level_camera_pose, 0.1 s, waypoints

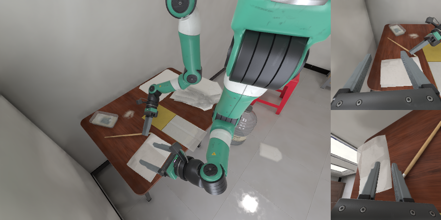R -124 700 450, -22 50 -84, -53 66 53, 27. L -68 525 250, -75 44 49, 55 0 84, 69. Base. Camera 1456, -2 75 66, 100 2 0
R469675362478550416447566553027 L483631312425544549555500584069 B500500500

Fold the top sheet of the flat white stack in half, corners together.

R467670365474560424439551561029 L483631313
